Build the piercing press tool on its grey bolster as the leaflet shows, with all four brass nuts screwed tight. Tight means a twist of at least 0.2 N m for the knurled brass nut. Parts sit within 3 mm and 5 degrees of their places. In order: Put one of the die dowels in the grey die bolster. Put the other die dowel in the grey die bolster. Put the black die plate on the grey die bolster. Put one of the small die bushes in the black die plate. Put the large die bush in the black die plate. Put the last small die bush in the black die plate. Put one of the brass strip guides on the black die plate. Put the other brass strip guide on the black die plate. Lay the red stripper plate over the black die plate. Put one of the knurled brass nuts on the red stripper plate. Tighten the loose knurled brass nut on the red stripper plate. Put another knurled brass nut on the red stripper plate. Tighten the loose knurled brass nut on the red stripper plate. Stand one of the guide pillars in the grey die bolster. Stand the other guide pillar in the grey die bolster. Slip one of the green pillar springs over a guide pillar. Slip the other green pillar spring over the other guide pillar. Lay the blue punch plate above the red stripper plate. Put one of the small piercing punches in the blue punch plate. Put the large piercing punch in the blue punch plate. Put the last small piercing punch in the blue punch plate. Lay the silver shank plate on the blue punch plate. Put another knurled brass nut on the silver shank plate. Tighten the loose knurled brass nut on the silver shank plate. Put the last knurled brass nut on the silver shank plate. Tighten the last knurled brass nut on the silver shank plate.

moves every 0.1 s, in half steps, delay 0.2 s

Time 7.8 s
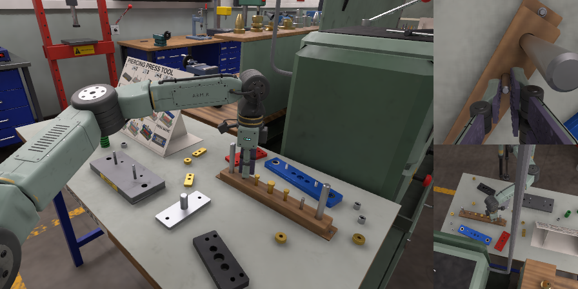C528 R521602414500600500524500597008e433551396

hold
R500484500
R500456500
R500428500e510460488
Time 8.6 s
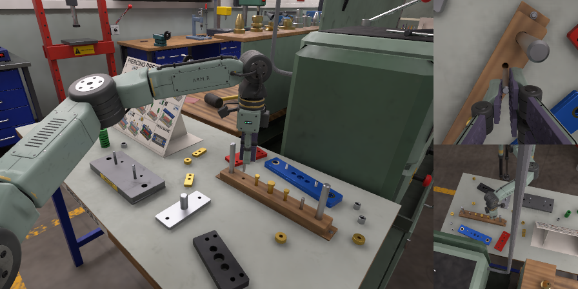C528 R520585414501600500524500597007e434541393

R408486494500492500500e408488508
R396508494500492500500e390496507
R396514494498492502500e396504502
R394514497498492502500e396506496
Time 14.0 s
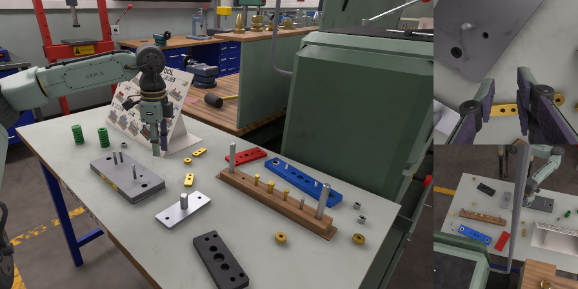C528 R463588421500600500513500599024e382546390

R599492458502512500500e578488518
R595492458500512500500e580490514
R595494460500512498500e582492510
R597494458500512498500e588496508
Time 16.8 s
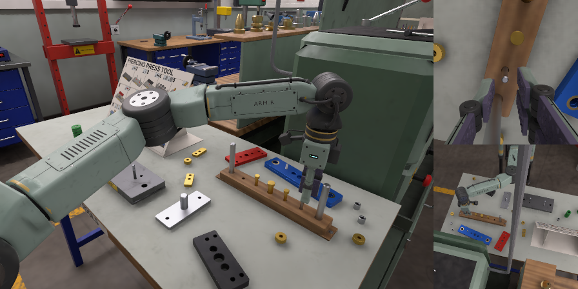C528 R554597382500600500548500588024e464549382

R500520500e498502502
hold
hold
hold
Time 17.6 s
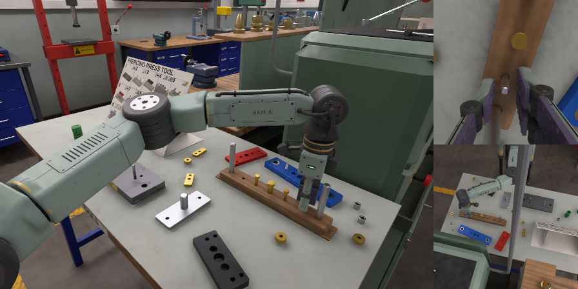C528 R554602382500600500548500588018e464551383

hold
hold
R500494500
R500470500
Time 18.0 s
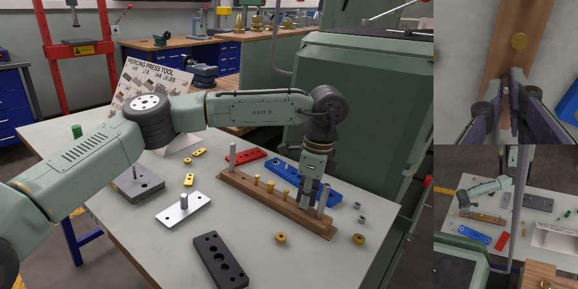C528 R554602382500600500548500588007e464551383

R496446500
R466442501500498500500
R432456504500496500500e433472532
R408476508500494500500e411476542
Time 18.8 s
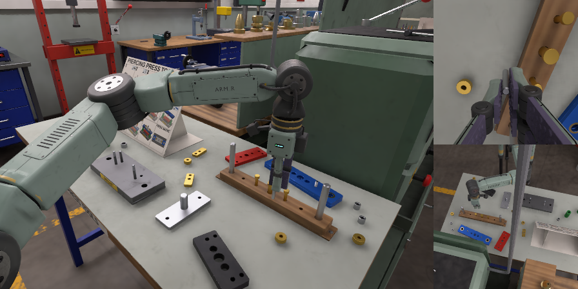C528 R529589384501600501544499590007e440543392

R392500515498492502500e396494514
R394500519498492502500e398498508
R395500525498494502500e398506504
R397498530498494502500e400508498
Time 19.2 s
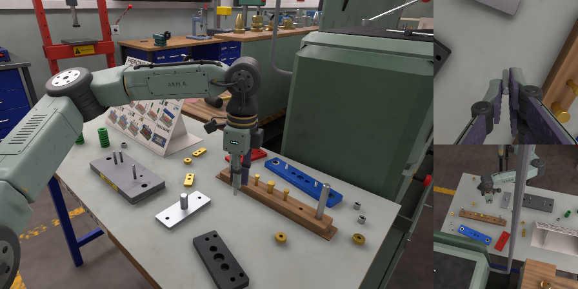C528 R506589387501600501538499592007e417542395

R397498536498492502500e400508492
R399498540498492502500e404510486
R401498546500492502500e408512482
R405500550500494502500e413512478
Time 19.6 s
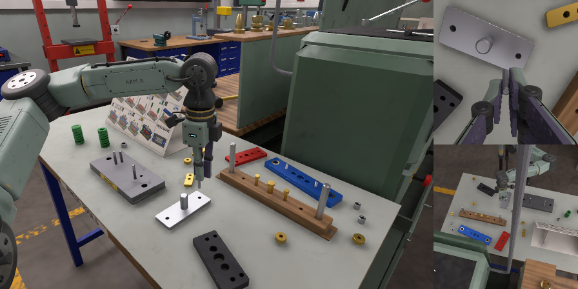C528 R484588394501600500533500594007e395544394

R409498554500494502500e421512476
R411498556500492502500e427514474
R409500558500492502500e431496466
R413504556500494500500e437482459
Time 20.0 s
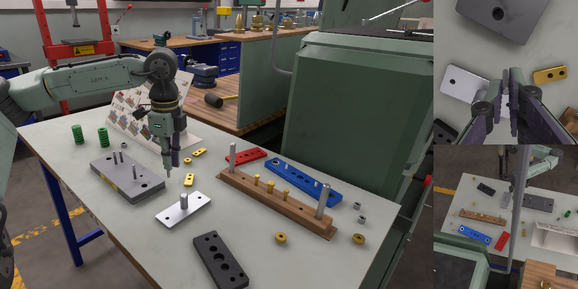C528 R463588406500600500528500596007e377547389

R421510552500494500500e445494465
R447528535e466514483
R470540519
R490530506
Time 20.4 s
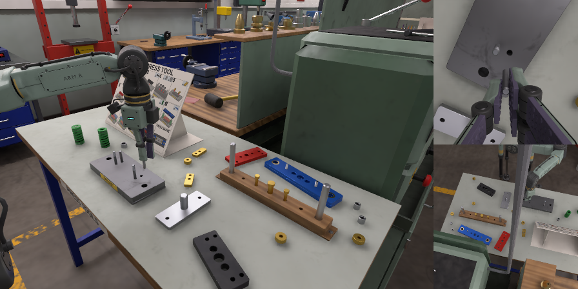C528 R447591416501600500524500597007e365547382

hold
hold
hold
R500510498
R500518498
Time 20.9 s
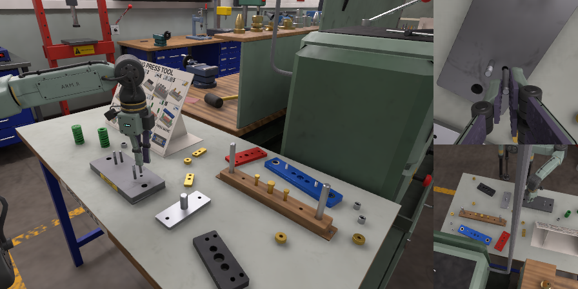C528 R446595417500600500524500597007e364549382

R500518500
R502512502502500500500
hold
hold
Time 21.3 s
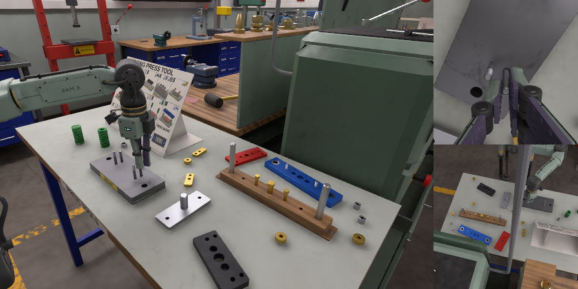C528 R446598417500600500524500597007e364551382

R500500500
hold
hold
R500508500
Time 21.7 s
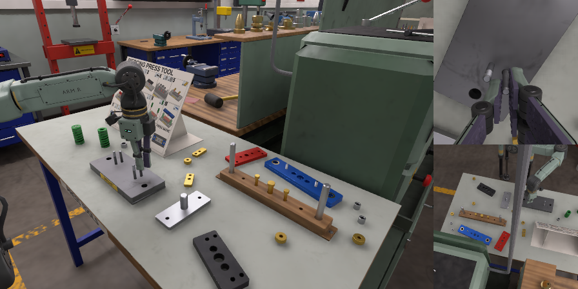C528 R446598417500600501524499597007e363551382

R500516500
R500516500
R500514500
hold
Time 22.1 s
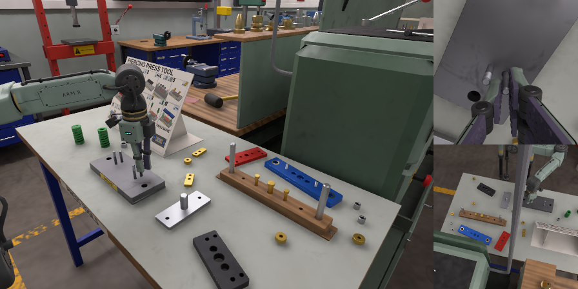C528 R446601417500600501524499597007e363552382

hold
R500502500500500500511
hold
hold
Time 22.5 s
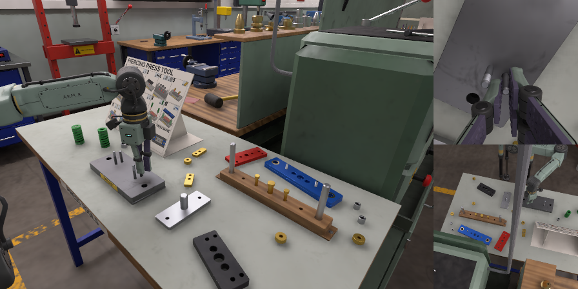C528 R446601417500600501524499597007e363552382

R500502500
hold
hold
hold
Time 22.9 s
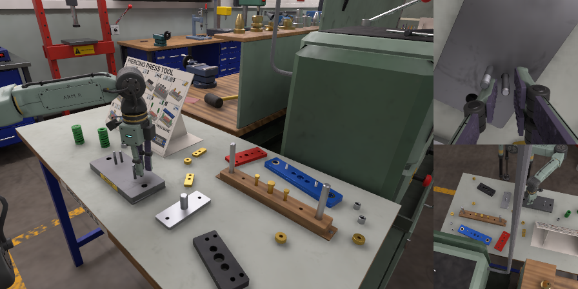C528 R446602417500600501524499597018e363553382

R500472500500500500540e506480498
R504444496500500500540e508466496
R518438480500506500540e516464500
R533450459500514500540e522472505
R549470437500522502540e530482513
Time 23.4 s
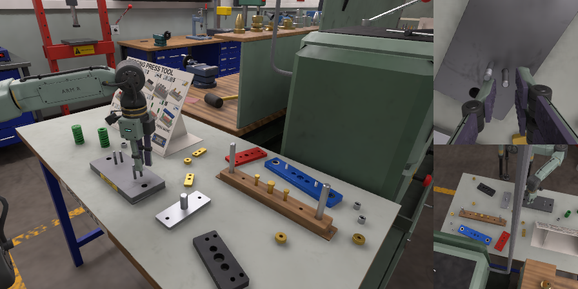C528 R446594416500600501525499597028e365547382

R560492425498528500536e532490517
R564500420498530500500e541492521
R566502418498530500500e547492523
R564502420500528500500e551490523
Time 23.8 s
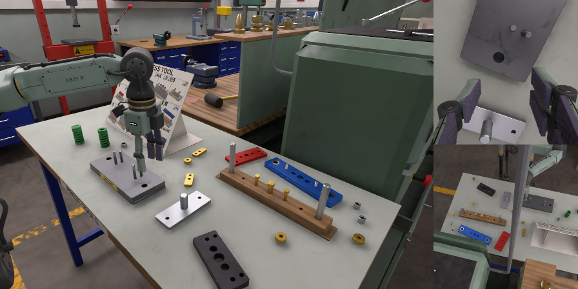C528 R458589402500600501542500591062e372544385

R562502420500528500500e561492525
R564500418498530500500e565492524
R564500418498530498500e571490520
R564500420498528498500e574490518
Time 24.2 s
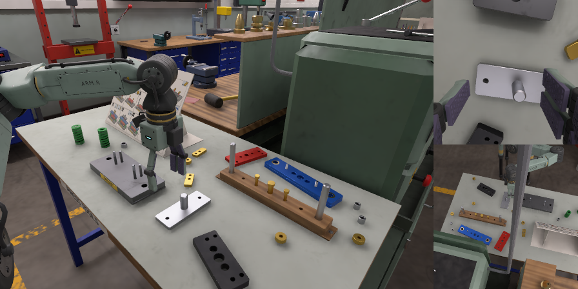C528 R472589384499600501561500579076e385541390

R564502418498530500500e584488516
R564502420498530500500e588490512
R564502418498530498500e592490506
R562506420500528498500e592494502
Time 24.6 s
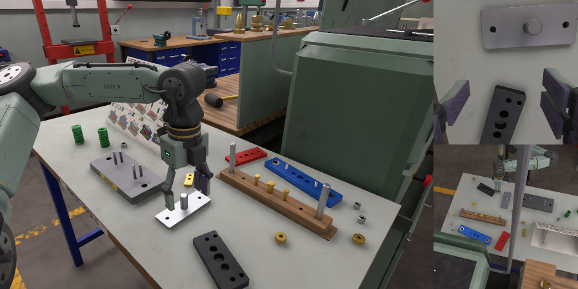C528 R486589366499600500577500564076e404539394

R556514431500526498500e584500500
R539530453498516498500e558508501
R519540478e528514503
R506528492
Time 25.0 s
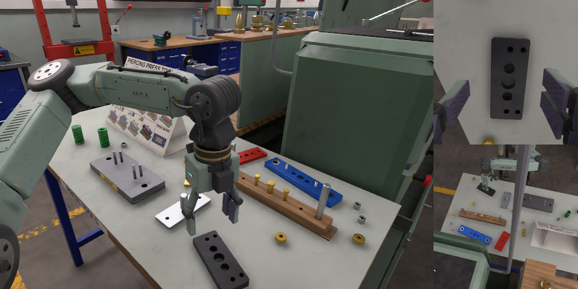C528 R499591350500600500588500547076e421538394

R500510498500500500500
hold
hold
R502520500
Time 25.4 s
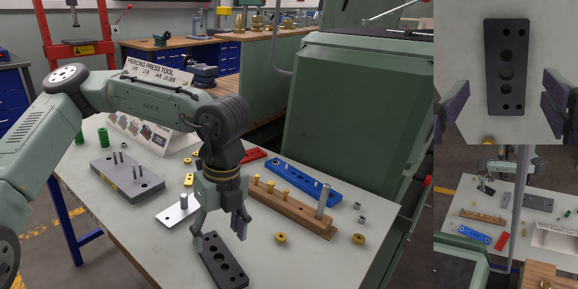C528 R500596348500600500589500546076e423539394

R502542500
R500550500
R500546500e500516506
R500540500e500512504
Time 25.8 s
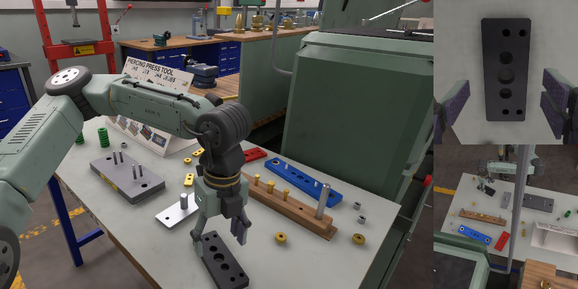C528 R501602349500600500589500546076e423543395

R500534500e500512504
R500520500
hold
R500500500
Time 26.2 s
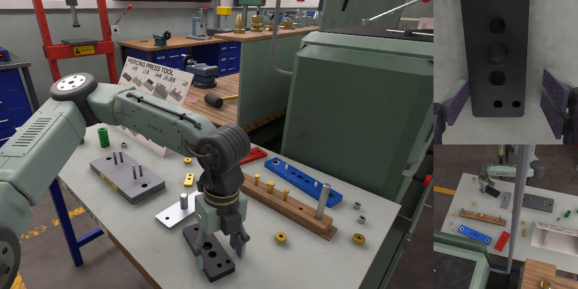C528 R500611349500600500589500546076e424545396

hold
R500496500
R500470500
R500442502
R500432500e492470492
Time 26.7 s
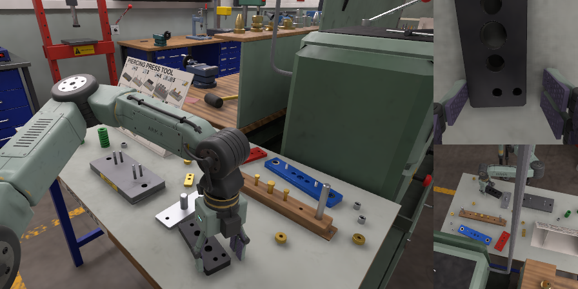C528 R501610348500600500589500546076e424545396

R500442500e494472492
R500464500e498482494
hold
hold
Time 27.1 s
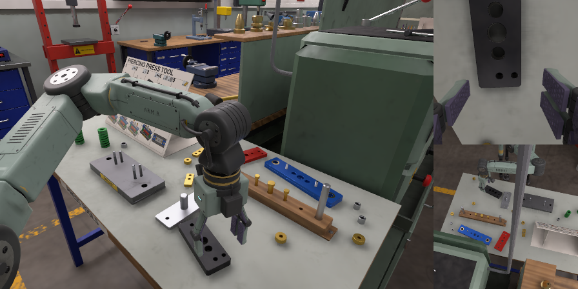C528 R500597349500600500589500546076e422539394

hold
R484502520500498500500
R469504541500496500500
R461516551500494500500
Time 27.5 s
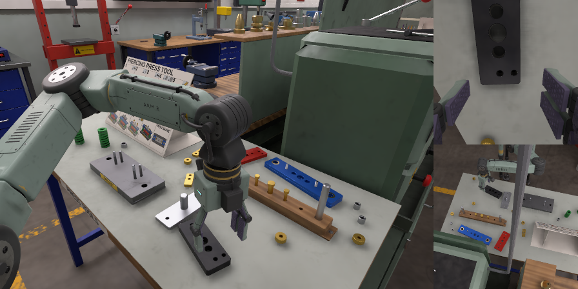C528 R499596350500600500588500547076e421540394

R463530547500494500500e440520507
R475544531e462520505
R490550512e488522506
R500548500e502520506
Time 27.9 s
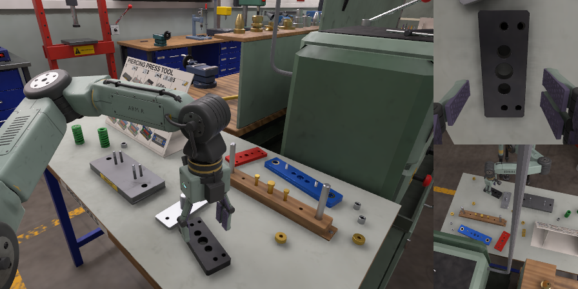C528 R492602360500600500587500550076e409544396

R502538498e504512504
R500524500
hold
R500500500
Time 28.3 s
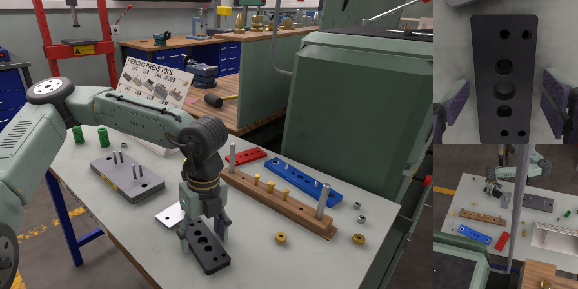C528 R492611360500600500587500550076e410548397

hold
R500500500500500500460
R500500500500500500460
R500500500500500500460
R500500500500500500460
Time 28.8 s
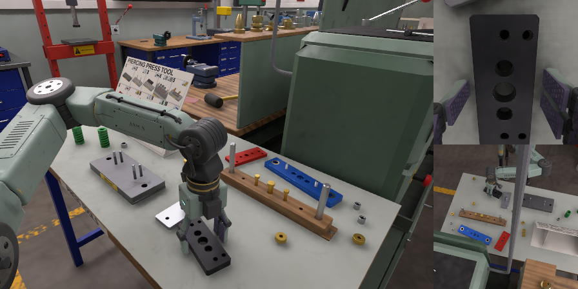C528 R492611360500600500587500550072e410548397

R500500500500500500460
R502500500500500500490
R502496500500500500490
R500472500500500500490
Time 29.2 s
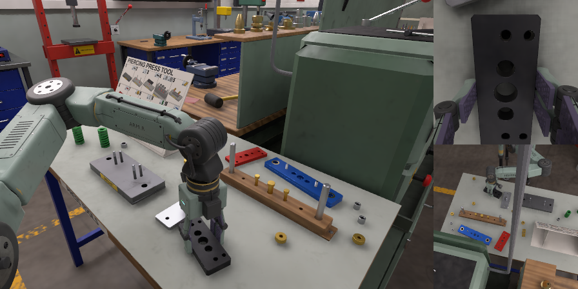C528 R492611359500600500587500550058e410548397

R498444502
R484422512
R467416525500496500500e454470487
R445438541500494500500e426482486
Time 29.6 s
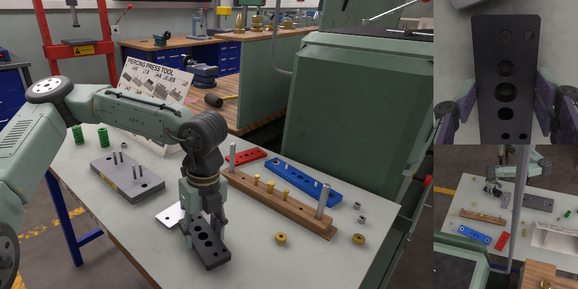C528 R491604360500600500587500550058e408545396

R427466554500492500500e408502484
R419480560500490500500e402514480
R417482560500490500500e405514474
R419482560500492500500e411514470
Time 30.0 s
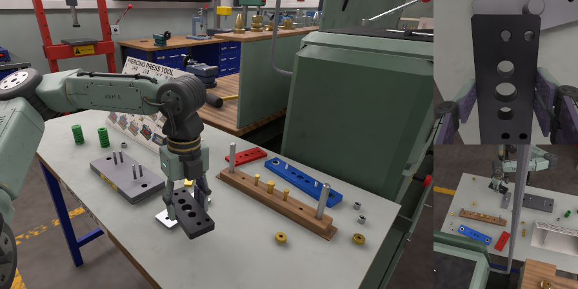C528 R478593370500600500584500554058e389545392

R419482560500492502500e419514468
R421480560500490502500e421496458
R419480560500490500500e423480446
R417480562502490500500e429490448
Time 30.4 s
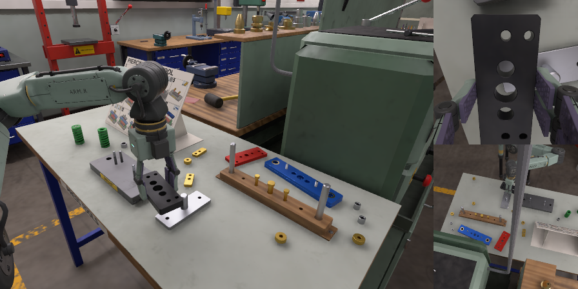C528 R460590383500600499580500559058e370547385

R417480562502490500500e439500453
R419482562500492502500e447482449
R419482560500492502500e455478449
R417480560502490500500e461494457
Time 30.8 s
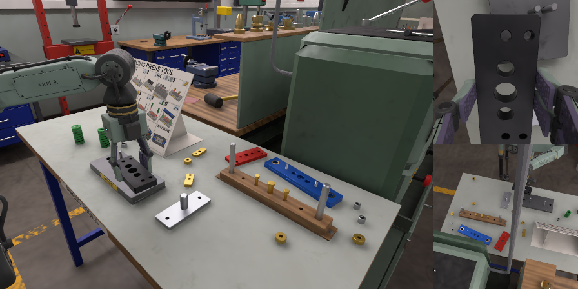C528 R443587396501600500576500565058e356545374

R419480560502490500500e467504467
R421486560500490500500e473504473
R427496554500492502500e479482466
R451516537e485484474
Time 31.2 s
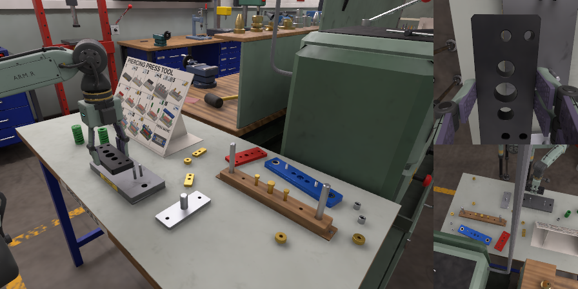C528 R425584410500600500571500570058e348545366

R474528519e490502488
R494522506e494510498
Re498502498
hold
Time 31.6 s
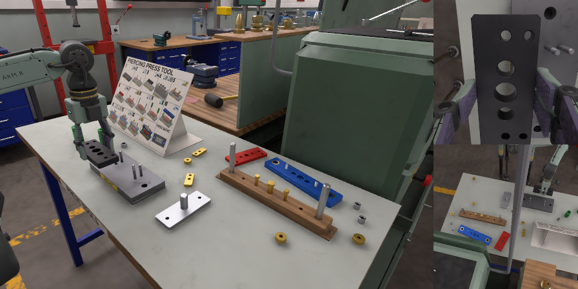C528 R415589417500600500569501572058e345545362

hold
R526496511
R553498523e537492541
R569498528500498500500e549486549
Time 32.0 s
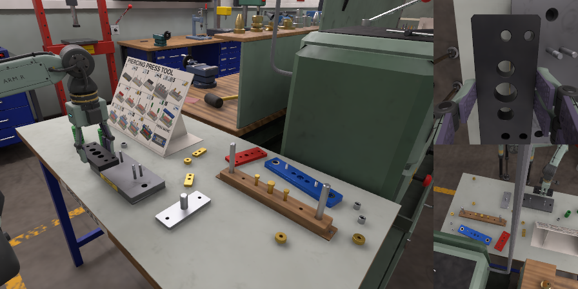C528 R416589417500600500569500572058e347545364

R567500528e549492547
R542506519e529502529
R518514508e510508514
R504514502e498508502
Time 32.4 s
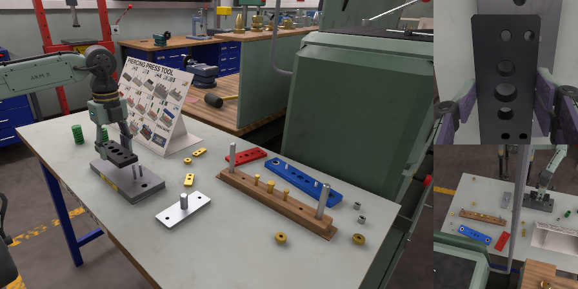C528 R430591423500600499569501573058e356544374

R500510500e498506500
R500506500e498504500
R500506498e498504500
Re498500498
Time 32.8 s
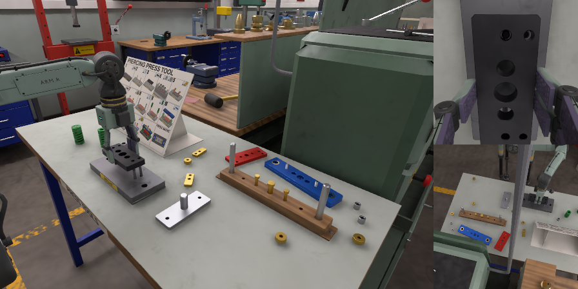C528 R431595423500600500569500573058e356546374

R500496500
hold
hold
hold
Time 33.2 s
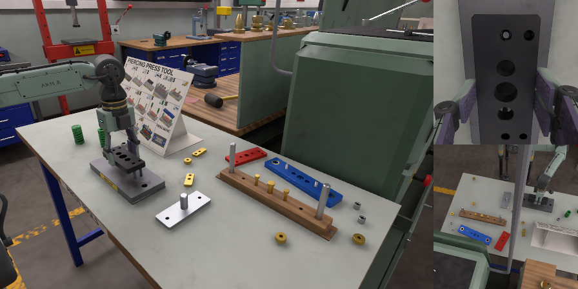C528 R431596423500600500569500572058e356546374

hold
hold
R498492500
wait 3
R500510498
R500524498
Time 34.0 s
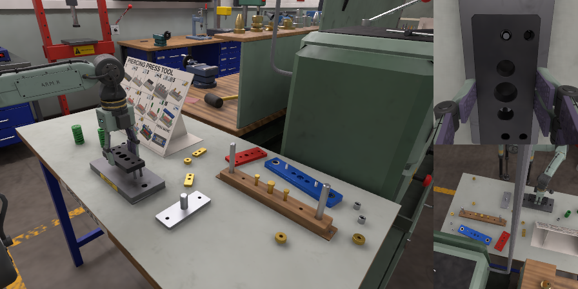C528 R431596424500600500569500573058e356546374

R500528500e494514500
R500524500e496508500
R500518498e498506500
R500510498e498506500
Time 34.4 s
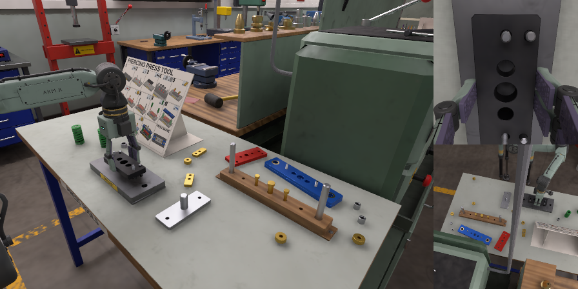C528 R431602424500600500569500573058e355549375

R500504500e498504500
Re500498500
hold
hold
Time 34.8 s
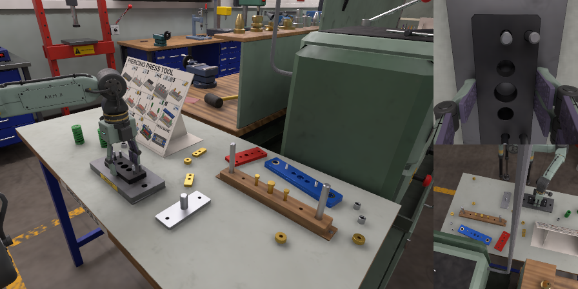C528 R431605423500600500569500573058e355550375

R500500500500500498510
hold
hold
hold
hold
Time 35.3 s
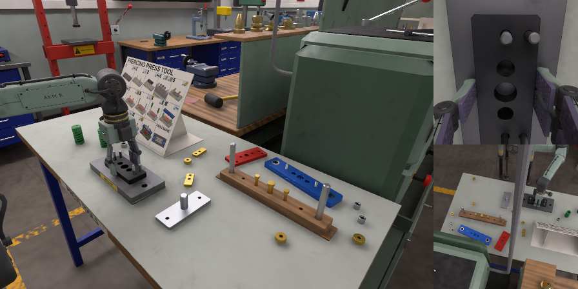C528 R431604423500600500569500573064e355550375

hold
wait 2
R500470498
R506440496e510468498
R534434487500504500500e526458507
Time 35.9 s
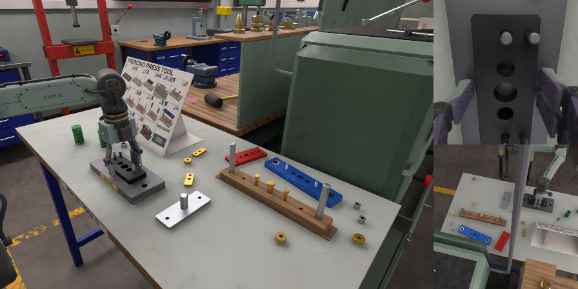C528 R431604423500600500569500573068e355549375

R566444478500508502500
R587464470500510502500
R597482466500512500500e563482539
R601488466498512500500e567482536
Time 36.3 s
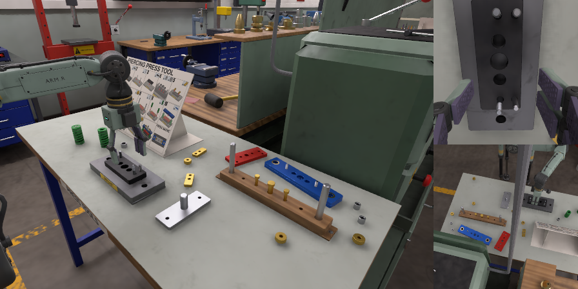C528 R441591420500600500572500570068e364542379

R603488464498512500500e575484536
R603488464500512498500e577486532
R601488464500512498500e579486528
R603488464500514498500e587488528
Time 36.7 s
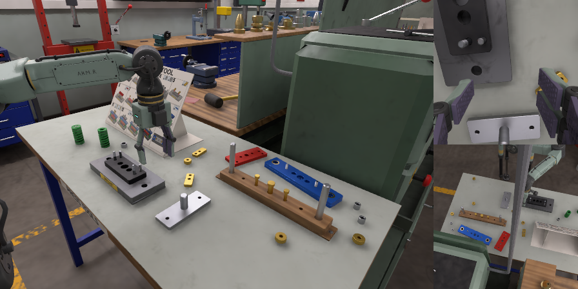C528 R463588412499600500578501563068e380538387

R603488466500514500500e589490524
R603490464500512500500e592490518
R603488464502512498500e594492512
R601488464502512498500e592494506
